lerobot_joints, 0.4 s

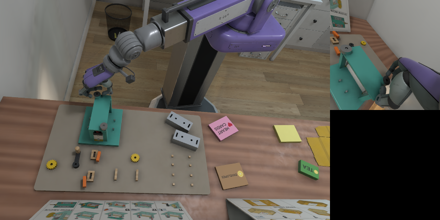R joints 69 81 69 -13 -47 21, 273 -613 112, -1 1 -100, 11 -99 -1, 13, tips 17 24 104, 17 71 106, 6 34 84, -8 30 74, -17 31 65. Torso joints 697. Base. Camera 785 -605 766, -53 28 -81, 23 96 18
{"j1.pos": 68.6, "j2.pos": 81.3, "j3.pos": 68.9, "j4.pos": -12.9, "j5.pos": -46.8, "j6.pos": 21.1, "grip.pos": 14, "thumb_x.pos": 16.9, "thumb_y.pos": 24.1, "thumb_z.pos": 104.2, "index_x.pos": 17.1, "index_y.pos": 70.9, "index_z.pos": 105.6, "middle_x.pos": 6.3, "middle_y.pos": 34.2, "middle_z.pos": 83.5, "ring_x.pos": -8.1, "ring_y.pos": 30.4, "ring_z.pos": 74.4, "little_x.pos": -17.4, "little_y.pos": 31.4, "little_z.pos": 64.9, "t1.pos": 697.1, "forward.pos": 0.0, "left.pos": 0.0, "turn_left.pos": 0.0}

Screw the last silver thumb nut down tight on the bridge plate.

{"j1.pos": 77.8, "j2.pos": 82.0, "j3.pos": 105.8, "j4.pos": 29.9, "j5.pos": -58.1, "j6.pos": -55.7, "grip.pos": 14, "thumb_x.pos": 16.7, "thumb_y.pos": 24.9, "thumb_z.pos": 104.0, "index_x.pos": 17.0, "index_y.pos": 70.8, "index_z.pos": 105.6, "middle_x.pos": 6.2, "middle_y.pos": 36.2, "middle_z.pos": 87.1, "ring_x.pos": -9.2, "ring_y.pos": 31.4, "ring_z.pos": 77.4, "little_x.pos": -17.3, "little_y.pos": 32.4, "little_z.pos": 70.9, "t1.pos": 697.1, "forward.pos": -0.1, "left.pos": -0.1, "turn_left.pos": 0.0}
